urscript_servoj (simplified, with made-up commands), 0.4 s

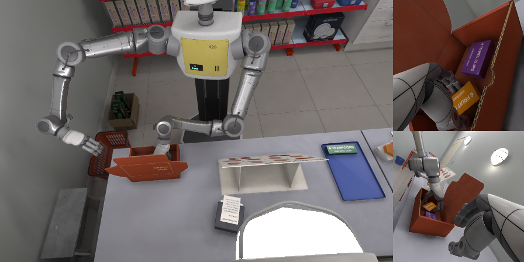R joints 76 83 -124 70 15 72 49, 581 -478 974, 11 41 -90, 23 88 43, 39, tips 14 23 134, 25 78 135, 7 79 135, -11 79 131. L joints 46 -1 -70 89 5 -91 59, 548 -171 823, 7 19 -98, -93 37 1, 60, tips 12 -13 134, 25 -89 136, 7 -89 136, -11 -90 132. Torso joints 743. Base. Camera 952 156 1886, -50 -15 -85, -17 98 -7
right: servoj([1.3208, 1.4403, -2.1640, 1.2156, 0.2623, 1.2629, 0.8598])
right: rq_move(158)
right: set_thumb([0.014, 0.023, 0.134])
right: set_index([0.025, 0.078, 0.135])
right: set_middle([0.007, 0.079, 0.135])
right: set_ring([-0.011, 0.079, 0.131])
left: servoj([0.8040, -0.0105, -1.2259, 1.5492, 0.0919, -1.5812, 1.0264])
left: rq_move(109)
left: set_thumb([0.012, -0.013, 0.134])
left: set_index([0.025, -0.089, 0.136])
left: set_middle([0.007, -0.089, 0.136])
left: set_ring([-0.011, -0.090, 0.132])
set_torso([0.743])
set_base([0.000, 0.000, 0.0000])

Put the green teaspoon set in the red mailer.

right: servoj([1.3209, 1.4383, -2.1641, 1.2144, 0.2627, 1.2619, 0.8606])
right: rq_move(159)
right: set_middle([0.007, 0.078, 0.135])
left: servoj([0.7307, -0.0883, -1.0797, 1.5809, -0.0197, -1.6622, 0.8562])
left: rq_move(105)
left: set_thumb([0.012, -0.012, 0.134])
left: set_index([0.025, -0.090, 0.136])
left: set_middle([0.007, -0.088, 0.136])
set_base([0.000, 0.000, 0.0002])
